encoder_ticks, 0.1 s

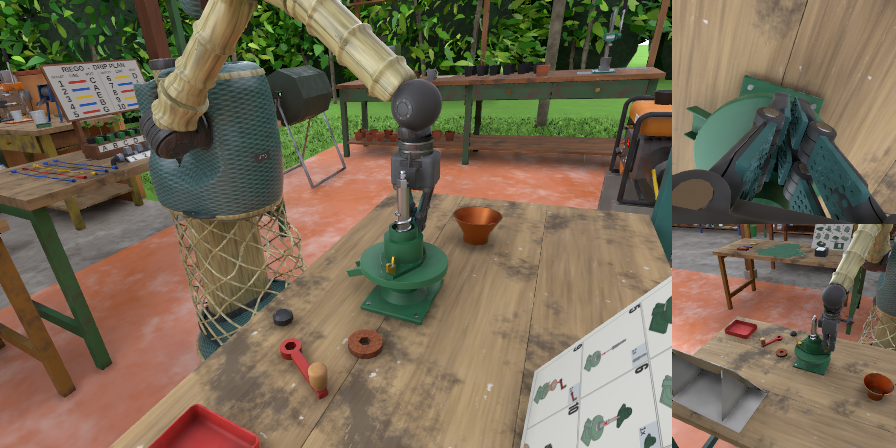R joints 137 -11 -2 85 12 -52 75, 845 -127 124, 0 0 -100, 97 24 0, 3. Torso joints 505. Base. Camera 1207 -730 453, -63 66 -41, 74 66 -8
3607,1927,2027,3018,2182,1454,2899,3,505,0,0,2048

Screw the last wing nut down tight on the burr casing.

3607,1926,2025,3018,2184,1454,2903,19,505,0,0,2048
